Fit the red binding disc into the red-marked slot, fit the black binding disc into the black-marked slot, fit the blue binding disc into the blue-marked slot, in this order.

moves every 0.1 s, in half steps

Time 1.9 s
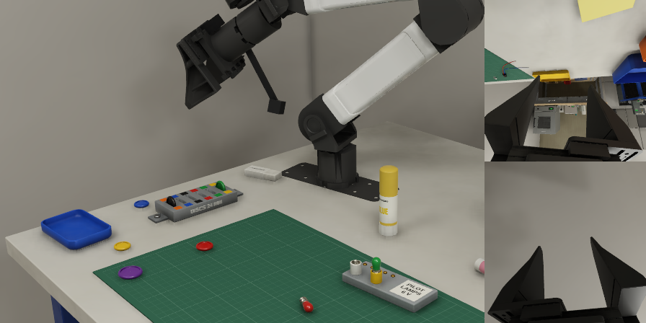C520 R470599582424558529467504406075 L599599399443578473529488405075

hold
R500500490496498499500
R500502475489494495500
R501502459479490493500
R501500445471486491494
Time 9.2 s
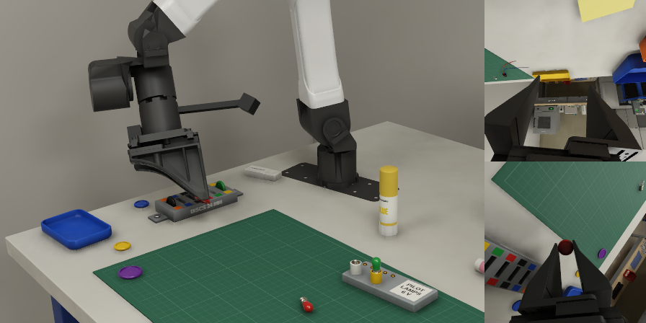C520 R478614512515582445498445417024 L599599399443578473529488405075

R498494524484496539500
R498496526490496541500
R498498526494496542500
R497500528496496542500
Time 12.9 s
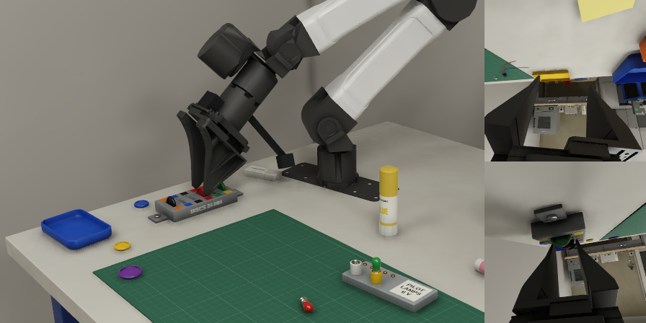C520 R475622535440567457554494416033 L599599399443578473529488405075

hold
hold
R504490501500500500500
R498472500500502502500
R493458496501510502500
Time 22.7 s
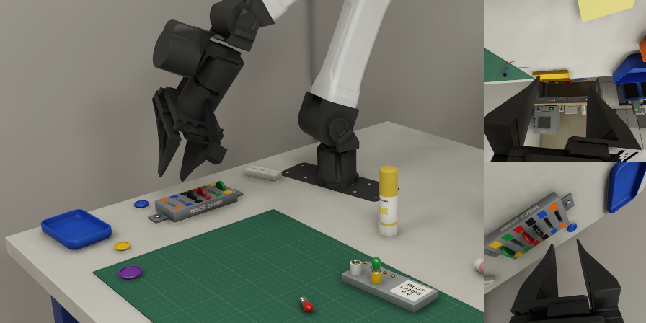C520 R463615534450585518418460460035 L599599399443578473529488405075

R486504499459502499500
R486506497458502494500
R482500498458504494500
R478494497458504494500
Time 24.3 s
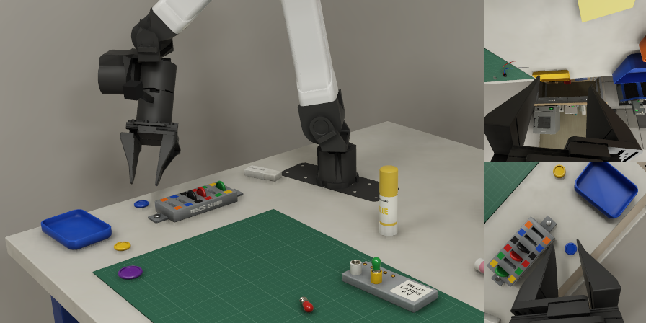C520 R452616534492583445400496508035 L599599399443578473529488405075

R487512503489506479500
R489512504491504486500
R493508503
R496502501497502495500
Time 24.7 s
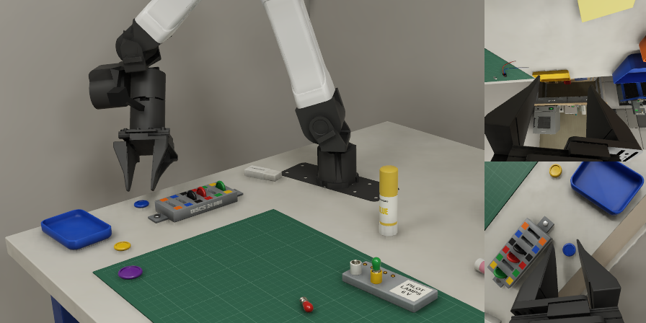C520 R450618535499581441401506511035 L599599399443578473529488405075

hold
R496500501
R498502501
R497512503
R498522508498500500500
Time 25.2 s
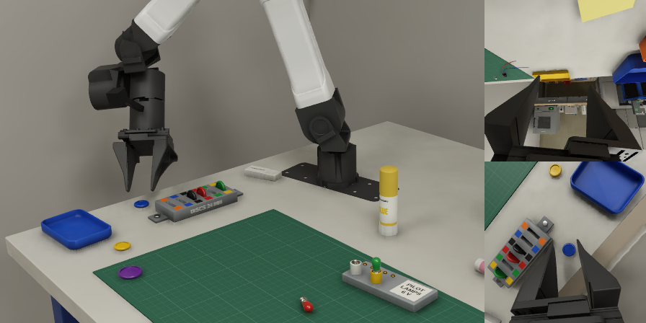C520 R450618535499581441401507511035 L599599399443578473529488405075

R500528508
R503528507
R505528503
R506526501497500497500
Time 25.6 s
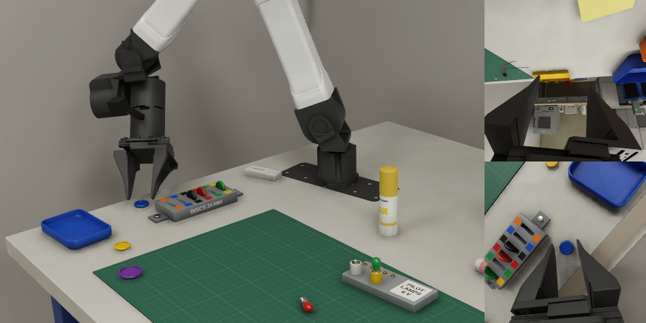C520 R450623536499581441401506511035 L599599400443578473529488405075

R504522499
R504518501
R504514501
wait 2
R504514501499502498497
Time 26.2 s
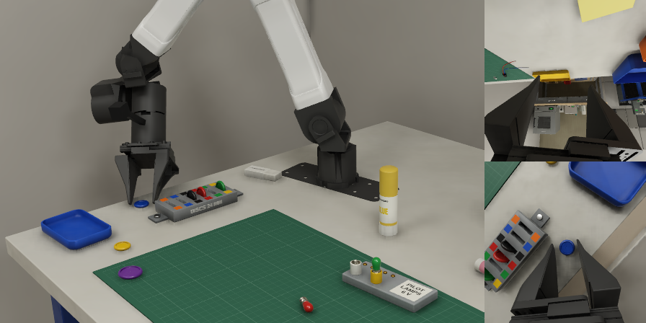C520 R450624536499580440401507510035 L599599399443578473529488405075

hold
R504516501500500498500
hold
R504514501500500498496
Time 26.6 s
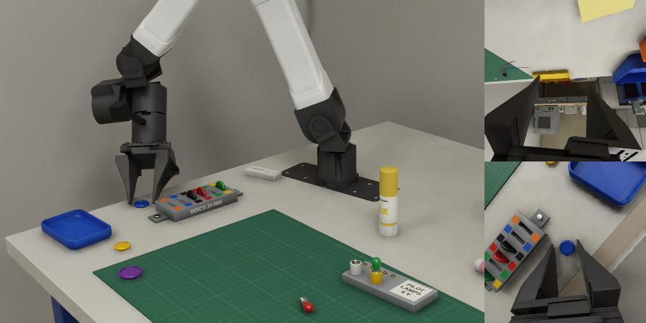C520 R450624536499580440401507510034 L599599399443578473529488405075

hold
R501516502500502498497
hold
R504514501500500498497
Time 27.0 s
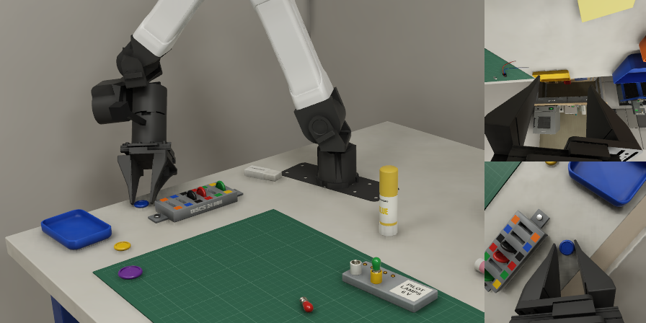C520 R450624536498580440401506511025 L599599399443578473529488405075

hold
R504516501500500498497
hold
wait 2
R500492500502498500500
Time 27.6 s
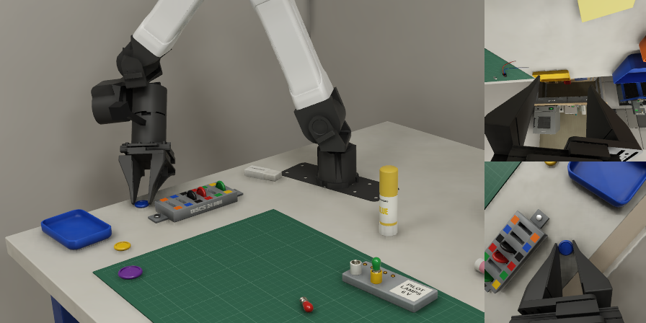C520 R450624536499580439401506511023 L599599399443578473529488405075

R496470501501498506500
R495456505499494514500
R496452501498486524500
R498460500497480532500
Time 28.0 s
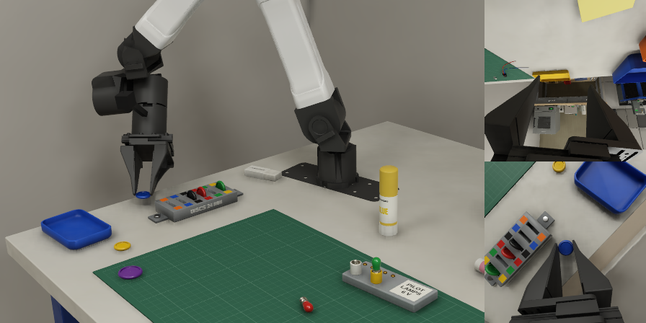C520 R451619536497579439400499504023 L599599399443578473529488405075

R503470497494478535500
R507478496493476537500
R512482495493476537500
R514484495493478539500
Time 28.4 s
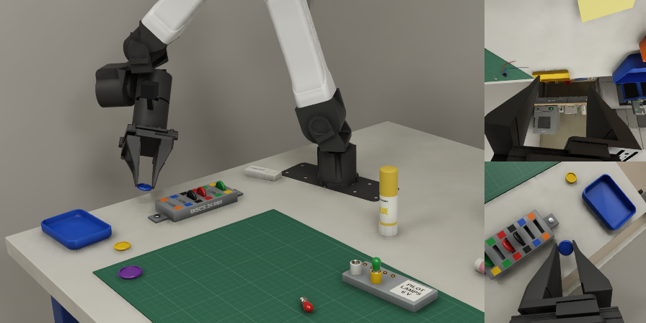C520 R452617535490576435403479490023 L599599399443578473529488405075

R511486496493478539500
R509486496493480539500
R507486496492480541500
R509486496494480542500
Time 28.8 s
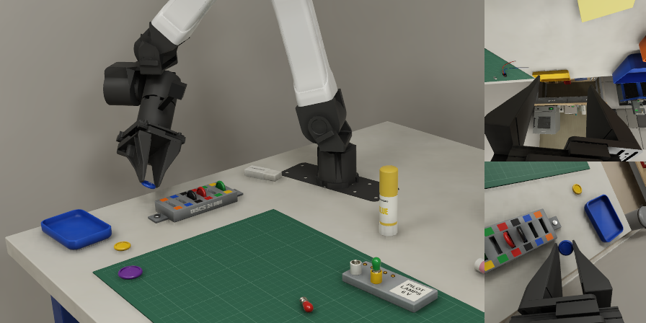C520 R454615534481568429415453477023 L599599399443578473529488405075

R509486496496482542500
R509488496498484543500
R509488496500484543500
R509490498502484544500
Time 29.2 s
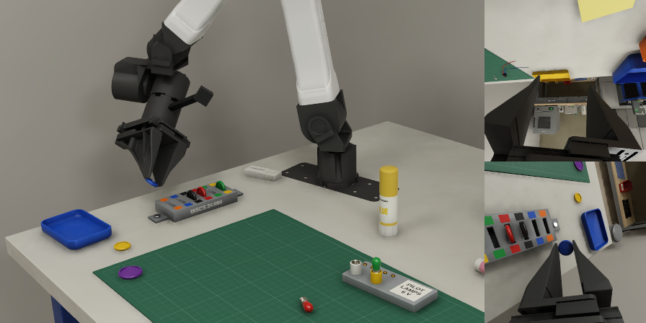C520 R456614533472562426433432468023 L599599399443578473529488405075

R509490496502484544500
R512492493504482542500
R512492491509482541500
R512494495513484542500
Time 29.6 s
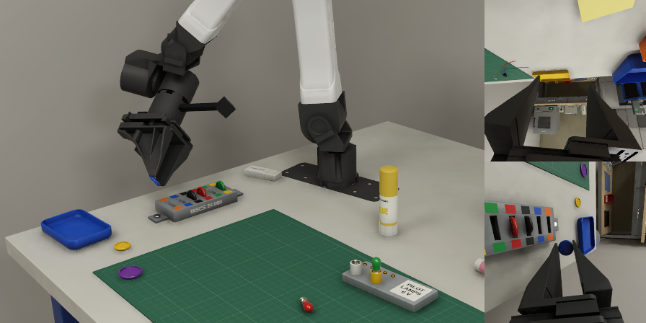C520 R458613532465557426457420458023 L599599399443578473529488405075

R512496495515484543500
R512498493517484539500
R512498493520484538500
R512500495522484536500
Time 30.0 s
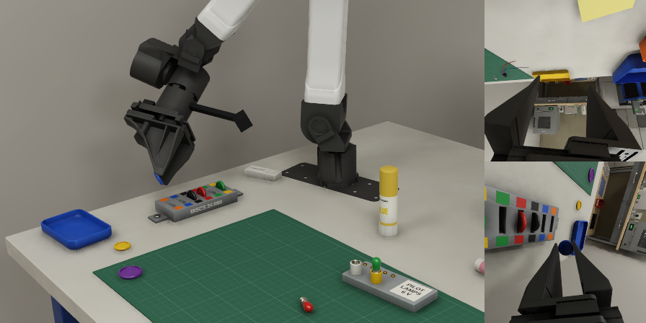C520 R460613531458556428482418446023 L599599399443578473529488405075

R511500496524486537500
R511502496527486533500
R513502499530484532500
R511504498530484530500
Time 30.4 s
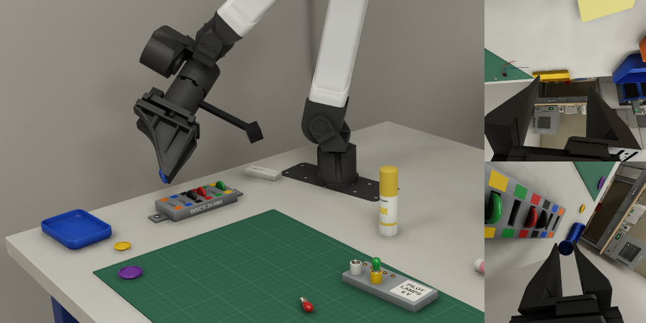C520 R462613531454558433502425434023 L599599399443578473529488405075

R513504499532484530500
R515506497533484526500
R517508498531484524500
R517510498532482522500
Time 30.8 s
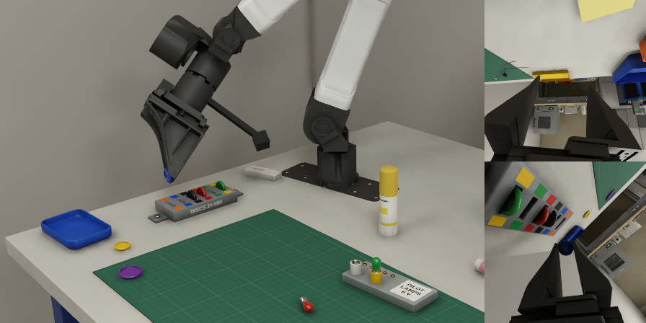C520 R465614530450563440525444421023 L599599399443578473529488405075

R519510498532482522500
R516510500534482522500
R516510500532482520500
R515510499532480522500
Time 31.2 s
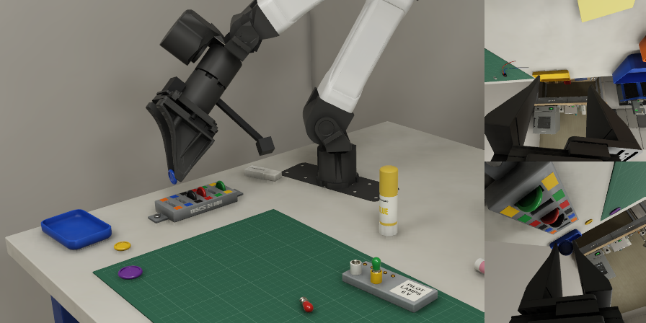C520 R466615530446566448542467416023 L599599399443578473529488405075

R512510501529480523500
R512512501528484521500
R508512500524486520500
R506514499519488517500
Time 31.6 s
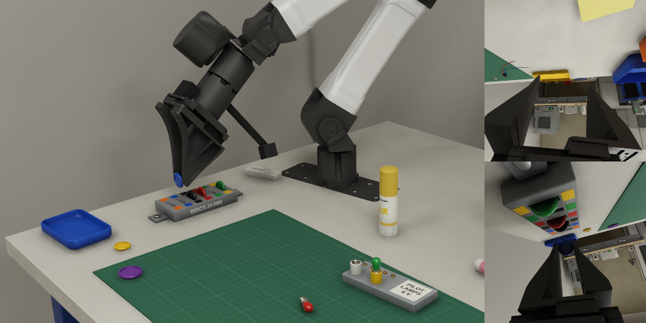C520 R468617530443567452555488417023 L599599399443578473529488405075

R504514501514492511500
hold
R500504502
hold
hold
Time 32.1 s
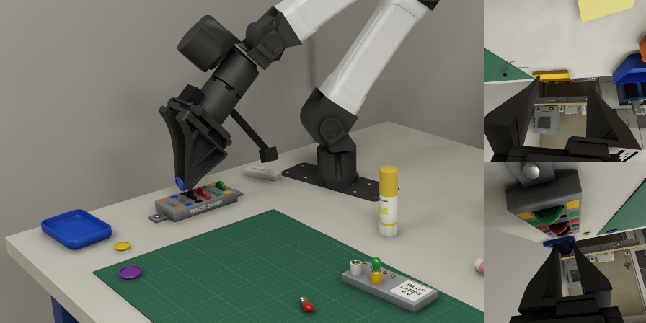C520 R469618530443567454557492418023 L599599399443578473529488405075

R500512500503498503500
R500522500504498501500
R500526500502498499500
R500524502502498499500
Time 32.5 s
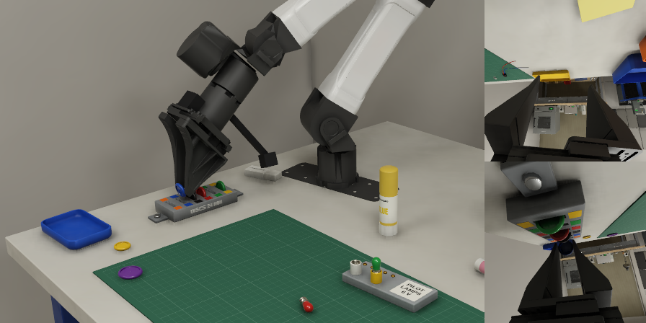C520 R469620529443568454558493419023 L599599399443578473529488405075

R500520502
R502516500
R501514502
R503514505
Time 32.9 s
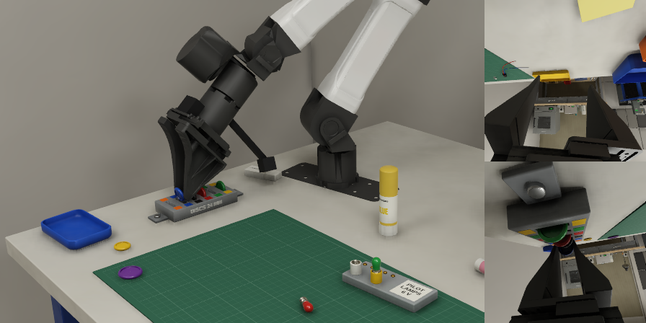C520 R468622529443567454558494419023 L599599399443578473529488405075

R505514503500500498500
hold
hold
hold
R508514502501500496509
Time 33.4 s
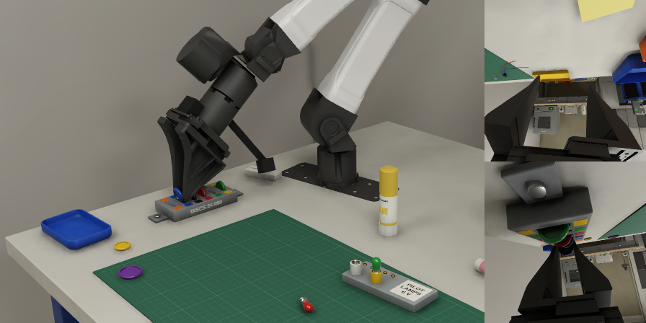C520 R468622529442567453558494419023 L599599399443578473529488405075

hold
hold
hold
hold
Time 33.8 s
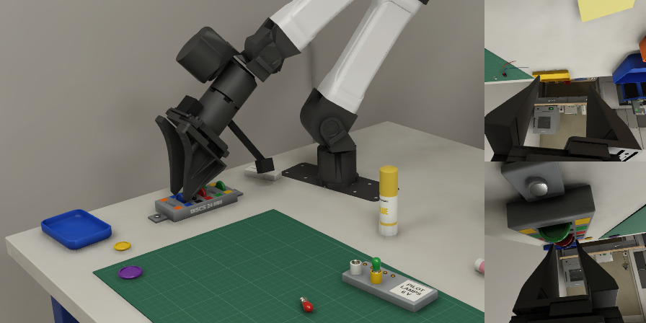C520 R467622529442567454558495419032 L599599399443578473529488405075

hold
R504492501500500498500
R496468499500500502500
R494444501497500503500
R494422501494500507540
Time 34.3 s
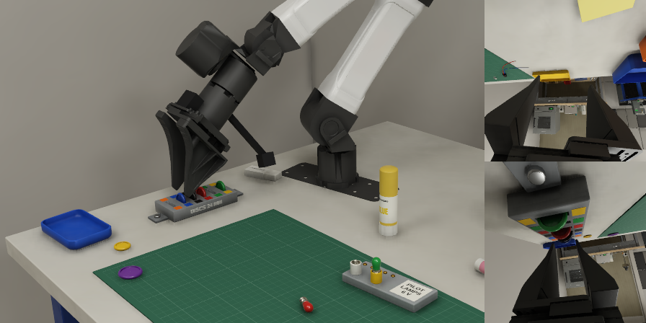C520 R468619530442567454558494419032 L599599399443578473529488405075

R498404500491500510540
R504396501491500512536
R510408502498500501500
R514428503507498489500
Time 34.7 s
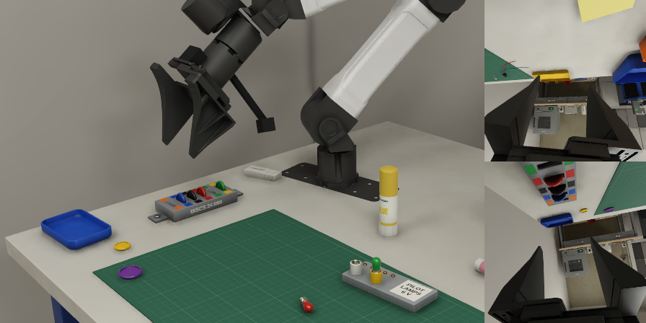C520 R468601530439563452558494419075 L599599399443578473529488405075

R510448502509498488500
R504462501506498493500
R502478500
hold
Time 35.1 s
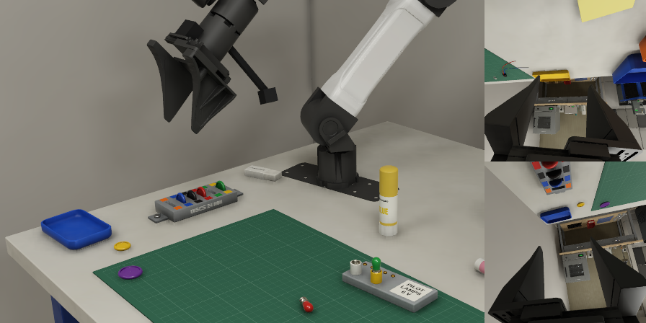C520 R470594530443567453558493419075 L599599399443578473529488405075

hold
hold
hold
hold
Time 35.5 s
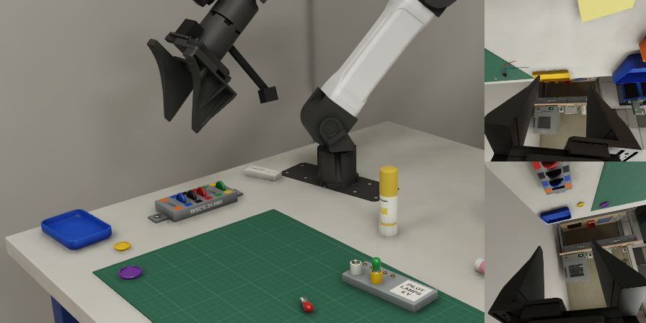C520 R470594530443568453558493419075 L599599399443578473529488405075

hold
hold
hold
hold
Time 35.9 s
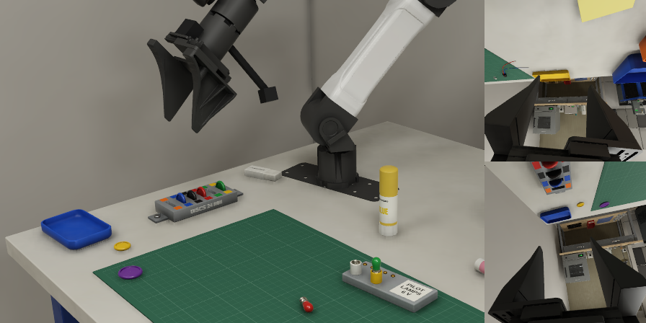C520 R470594530443568453558493419075 L599599399443578473529488405075

done
